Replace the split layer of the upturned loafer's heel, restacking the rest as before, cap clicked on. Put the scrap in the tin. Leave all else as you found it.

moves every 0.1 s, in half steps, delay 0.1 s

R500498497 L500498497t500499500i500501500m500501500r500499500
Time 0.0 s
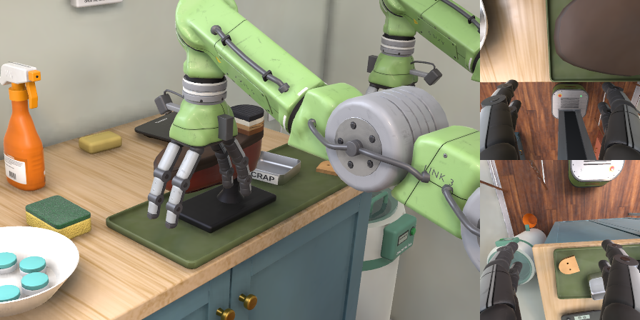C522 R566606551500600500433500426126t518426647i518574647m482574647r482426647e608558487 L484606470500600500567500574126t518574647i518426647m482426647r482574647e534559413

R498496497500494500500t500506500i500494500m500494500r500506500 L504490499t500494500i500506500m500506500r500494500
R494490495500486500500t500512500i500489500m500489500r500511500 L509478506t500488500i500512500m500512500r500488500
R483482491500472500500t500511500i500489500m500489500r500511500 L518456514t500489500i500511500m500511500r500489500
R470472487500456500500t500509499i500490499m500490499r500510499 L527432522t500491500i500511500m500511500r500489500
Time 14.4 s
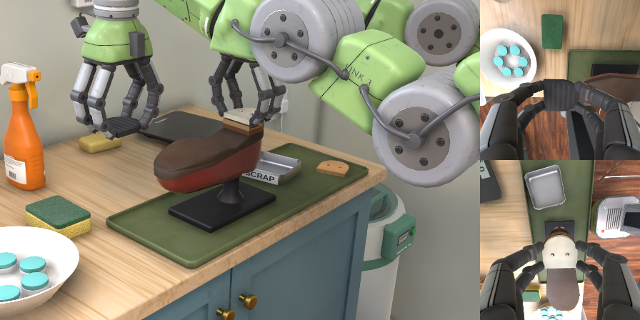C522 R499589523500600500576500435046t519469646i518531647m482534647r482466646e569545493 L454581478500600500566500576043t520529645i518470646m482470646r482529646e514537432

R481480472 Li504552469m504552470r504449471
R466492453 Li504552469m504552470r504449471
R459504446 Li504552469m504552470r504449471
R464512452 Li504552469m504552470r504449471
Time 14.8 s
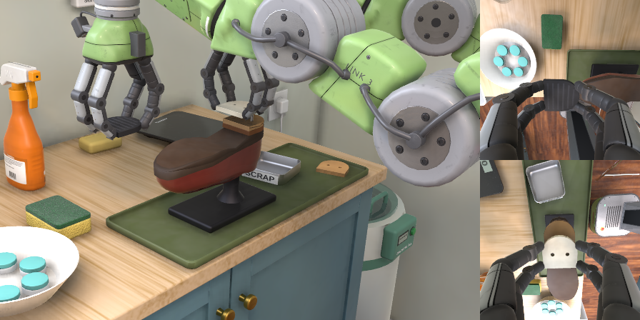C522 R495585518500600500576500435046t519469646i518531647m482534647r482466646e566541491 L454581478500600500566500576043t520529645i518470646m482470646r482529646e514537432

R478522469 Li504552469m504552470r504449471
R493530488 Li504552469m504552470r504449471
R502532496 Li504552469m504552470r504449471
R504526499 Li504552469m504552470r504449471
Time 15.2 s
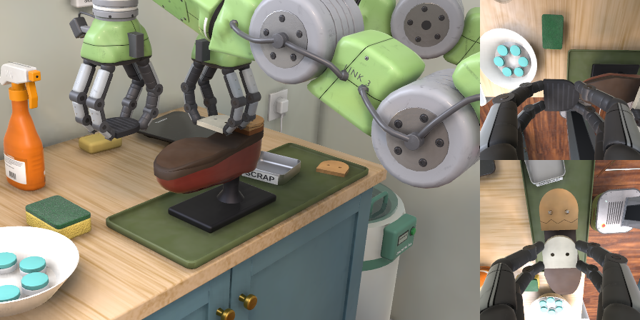C522 R489590511501600500576500435046t519469646i518531647m482534647r482466646e562542488 L454581478500600500566500576043t520529645i518470646m482470646r482529646e514537432

R504514499 Li504552469m504552470r504449471
Li504552469m504552470r504449471
Li504552469m504552470r504449471
Li504552469m504552470r504449471
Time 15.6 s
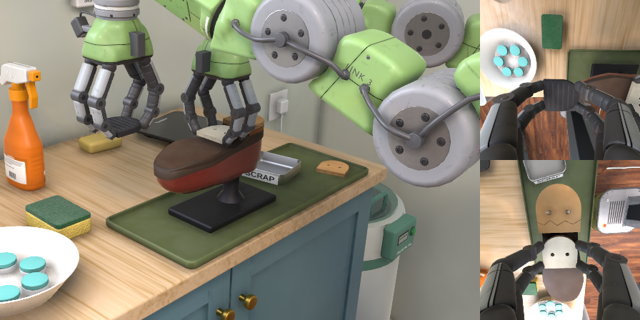C522 R489594511500600500576500435046t519469646i518531646m482534646r482466646e562545488 L454581478500600500566500576043t520529645i518470646m482470646r482529646e514537432

Li504552469m504552470r504449471
Rt500506499i500492499m500491499r500509499 Li504552469m504552470r504449471
R504498499t500499500i500499500m500499500r500501500 Li504552469m504552470r504449471
Ri500501500m500501500r500499500 Li504552469m504552470r504449471
R504496499t500499500i500502500m500502500r500499500 Li504552469m504552470r505449471
R506488501t500499500i500502500m500502500r500499500 Li504552469m504552470r505449471
R507478502t500498500i500503500m500503500r500498500 Li504552469m505552470r505449471
R517476515t500491500i500509500m500508500r500492500 Li505552469m505552470r505449471
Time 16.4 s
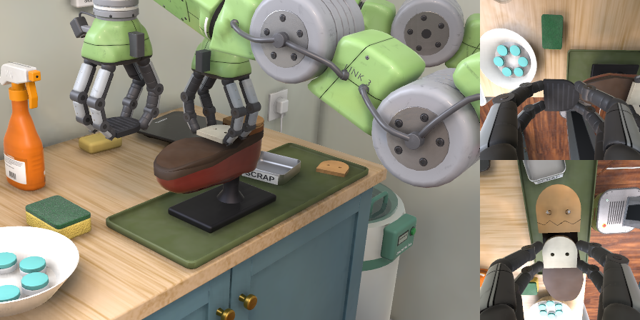C522 R489593511500600500576500435051t519466647i518533647m482536647r482464647e562544488 L454581478500600500566500576043t520529645i518470646m482470646r482529646e514537432

R533484533i500509500m500507500r500493500 Li505552469m505552470r505449471
R545494549m500504500r500496500 Li505552469m505552470r505449471
R550498555 Li505552469m505552470r505449471
R541504544 Li505552469m505552470r505449471
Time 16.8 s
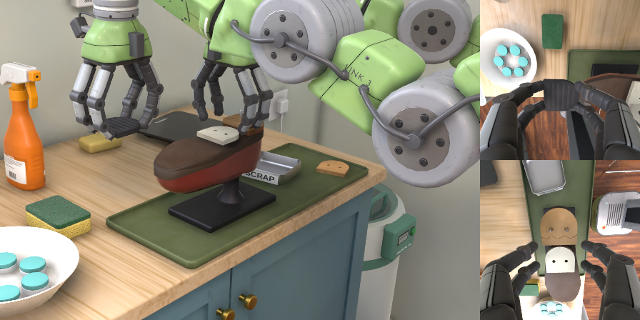C522 R494590517500600500576500435068t519458647i518542647m482543647r482457647e566544491 L454581478500600500566500576043t520529645i518470646m482470646r482529646e514537432

R524516522 Li505552469m505552470r505449471
R509516506 Li505552469m505552470r505449471
Li505552469m505552470r505449471
R502500499 Li505552469m505552470r505449471
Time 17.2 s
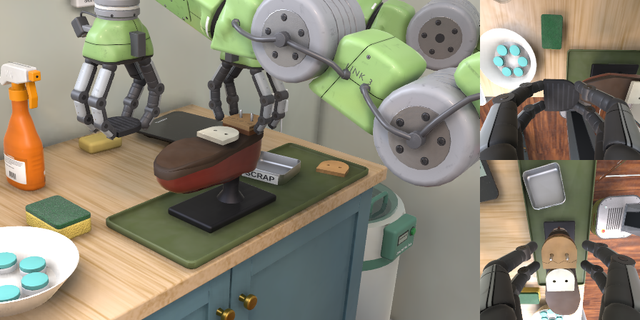C522 R500592523500600500576500435069t519458647i518543647m482543647r482457647e569547493 L454581478500600500566500576043t520529645i518470646m482470646r482529646e514537432

Li505552469m505552470r505449471
Li505552469m505552470r505449471
Rt500505500i500495500m500495500r500505500 Li505552469m505552470r505449471
Lt497465485i505552469m505552470r505449471
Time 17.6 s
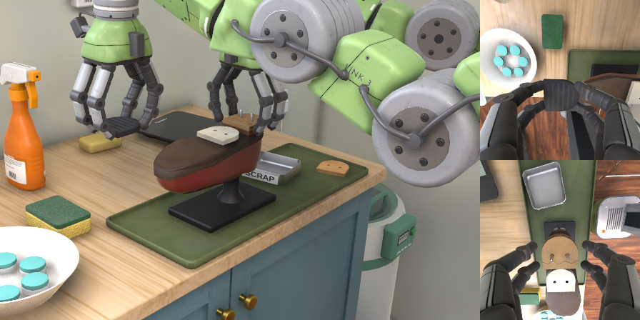C522 R499593523500600500576500435069t519458647i518543647m482543647r482457647e569547493 L454581478500600500566500576043t520529645i518470646m482470646r482529646e514537432

Rt500505500i500495500m500495500r500505500 Li505552469m505552470r505449471
Rt500505500i500495500m500495500r500505500 Li505552469m505552470r505449471
Rt500505500i500495500m500495500r500505500 Li505552469m505552470r505449471
Rt500505500i500495500m500495500r500505500 Li505552469m505552470r505449471
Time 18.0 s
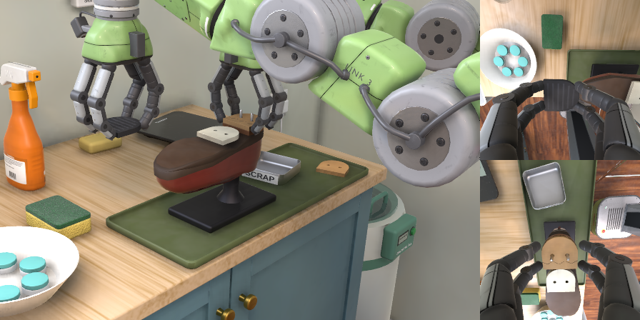C522 R499593523500600500576500435058t519464647i518537647m482537647r482463647e569547493 L454581478500600500566500576043t519529646i518470646m482470646r482529646e514537432

Rt500505500i500495500m500500499r500500499 Li505552469m505552470r505449471
Rt500501500i500495500 Li505552469m505552470r505449471
Rt500502499i500496499m500495499r500505499 Li505552469m505552470r505449471
Rt500507498i500490498m500488498r500512498 Li505552469m505552470r505449471
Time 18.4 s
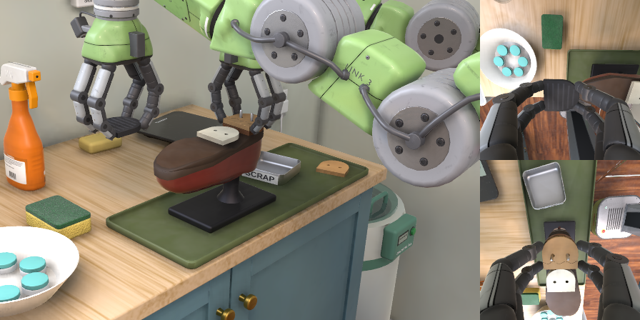C522 R499593523500600500576500435050t519467647i518533647m482537646r482464646e569547493 L454581478500600500566500576043t519529646i518470646m482470646r482529646e514537432

Rt500512497i500484496m500482497r500519497 Li505552469m505552470r505449471
Rt500513497i500483496m500482497r500519496 Li505552469m505552470r505449471
R503492498 Li505552469m505552470r505449471
R503482498 Li505552469m505552470r505449471
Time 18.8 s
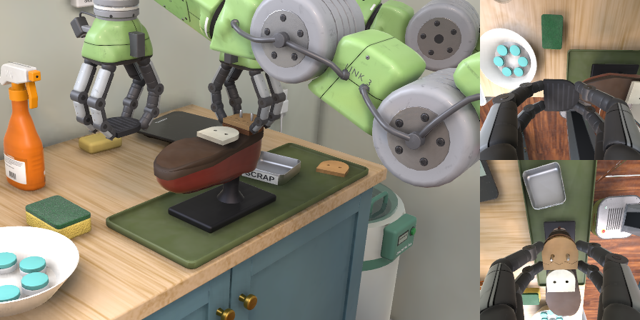C522 R499593523500600500576500435047t519469646i518532646m482535646r482466646e569547493 L454581478500600500566500576043t519529646i518470646m482470646r482529646e514537432

R503468498m500482496 Li505552469m505552470r505449471
R504458499 Li505552469m505552470r505449471
R512460509 Li505552469m505552470r505449471
R523472523500498500500 Li505552469m505552470r506449471
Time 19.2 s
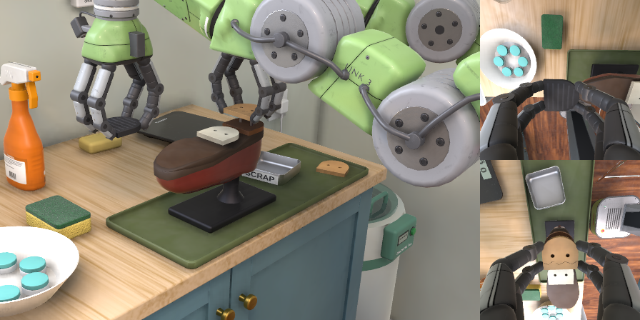C522 R499587523500600500576500435047t519469646i518532646m482535646r482466646e569543493 L454581478500600500566500576043t519529646i518470646m482470646r482529646e514537432

R542484546500494500500 Li505552469m505552470r506449471
R559496568500492500500 Li505552469m505552470r506449471
R562516581500490500500 Li505552469m505552470r506449471
R549544581500488500500 Li505552469m505552470r506449471
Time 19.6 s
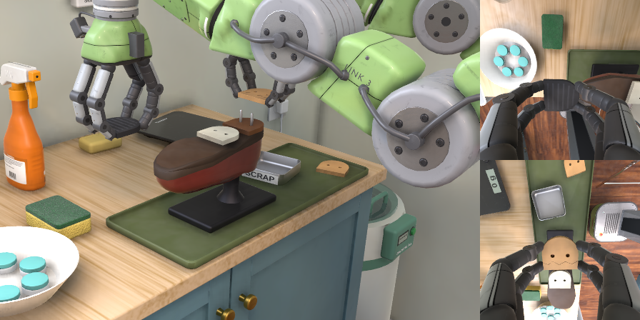C522 R507583532500600500578500438047t519469646i518532646m482535646r482466646e574542497 L454581478500600500566500576043t519529646i518470646m482470646r482529646e514537432

R529568571500488500500 Li505552469m505552470r506449471
R511586560500486500500 Li505552469m505552470r506449471
R501596547502486499500 Li505552469m506552470r506449471
R500600536502488499500 Li505552469m506552470r506449471
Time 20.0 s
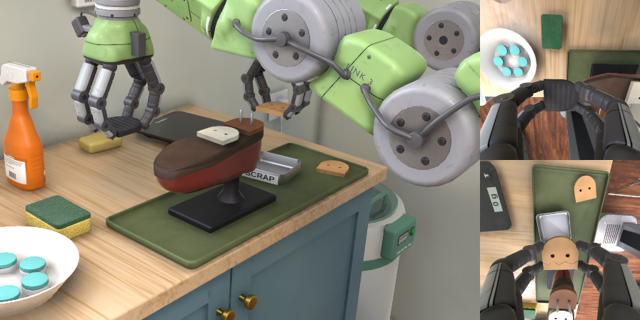C522 R514597548500600499584500446047t519469646i518532646m482535646r482466646e576551505 L454581478500600500566500576043t519529646i518470646m482470646r482529646e514537432

R502584519501492502500 Li505552469m506552470r506449471
R502558506502496503500 Li506552469m506552470r506449471
R502532499 Li506552469m506552470r506449471
R502512496 Li506552469m506552470r506449471
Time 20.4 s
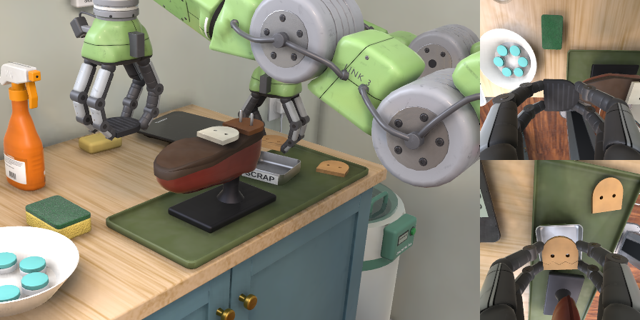C522 R513614553500600499587499451047t519469646i518532646m482535646r482466646e576560508 L454581478500600500566500576043t519529646i518470646m482470646r482529646e514537432

Li506552469m506552470r506449471
Li506552469m506552470r506449471
Li506552469m506552470r506449471
Li506552469m506552470r506449471
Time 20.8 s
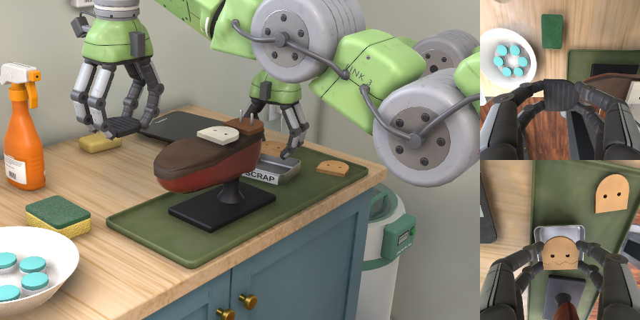C522 R513616553500600500587500451047t519469646i518532646m482535646r482466646e576562507 L454581478500600500566500576043t519529646i518470646m482470646r482529646e514537432

R503500498 Li506552469m506552470r506449471
R503510498500498500500 Li506552469m506552470r506449471
R503524498 Li506552469m506552470r506449471
R503528498 Li506552469m506552470r506449471
R503526498 Li506552469m506552470r506449471
